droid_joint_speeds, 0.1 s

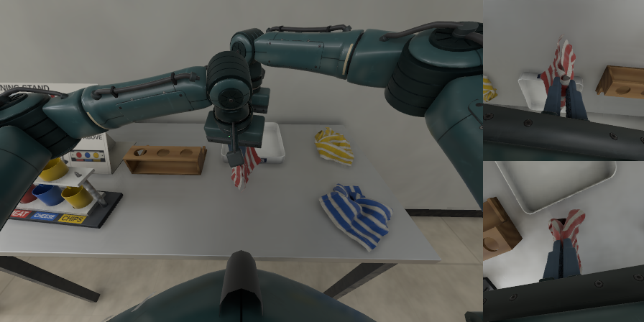R joints 107 5 -106 60 111 -84 -117, 557 -13 187, 4 1 -100, -19 -98 -2, 3. L joints 90 19 -79 106 73 -96 74, 452 7 190, 35 -5 -94, 18 98 2, 9. Torso joints 397. Base. Head 0 43. Camera 112 0 480, 73 0 -68, 0 -100 0

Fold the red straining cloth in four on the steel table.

[0.09, 0.15, -0.05, 0.21, -0.14, 0.18, 0.55, 0.95, 0.02, 0.17, 0.01, 0.09, -0.13, 0.23, -0.69, 0.94, 0.000, 0.000, 0.000, 0.00, 0.00, 0.00]
